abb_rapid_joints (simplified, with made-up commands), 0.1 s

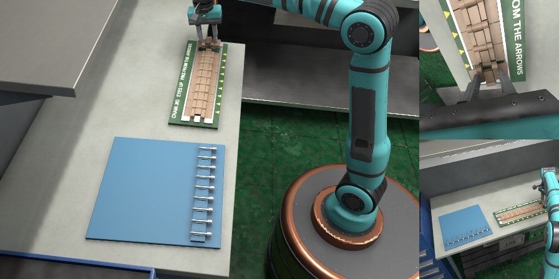R joints 40 12 89 -5 88 60, 577 -450 55, -16 3 -99, 97 -15 -17, 40. Camera 684 813 896, -7 -68 -73, -100 6 5
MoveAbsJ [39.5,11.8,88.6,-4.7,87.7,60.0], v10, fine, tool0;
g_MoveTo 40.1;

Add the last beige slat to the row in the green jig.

MoveAbsJ [39.6,11.9,88.5,-4.9,87.6,59.9], v30, fine, tool0;
g_MoveTo 1.4;
